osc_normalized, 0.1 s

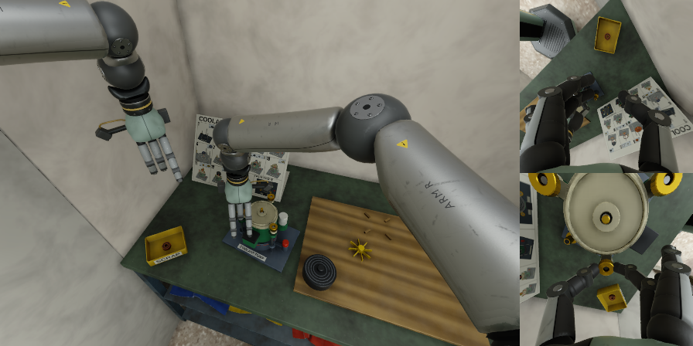R 571 54 1019, -1 1 -100, -100 -8 1, 16, tips 0 -18 144, 23 84 143, 0 16 145, -23 83 143. L 588 251 1225, 0 0 -100, 87 49 0, 35, tips 0 27 145, 23 -26 146, 0 -26 146, -23 -103 129. Base. Head -1 45. Camera 139 1 1626, 70 -1 -71, -2 -100 0

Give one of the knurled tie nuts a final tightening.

[0.000, 0.000, 0.002, 0.001, 0.001, -0.228, 0.98, 0.000, -0.037, 0.022, 0.000, 0.000, 0.000, 0.000, 0.051, 0.038, 0.000, -0.016, 0.006, 0.000, 0.000, 0.000, 0.000, 0.000, 0.000, 0.44, 0.000, 0.000, 0.000, 0.000, 0.000, 0.000, 0.000, 0.000, 0.000, 0.000, 0.000, 0.000, 0.000, 0.000, 0.000, 0.000, 0.000]
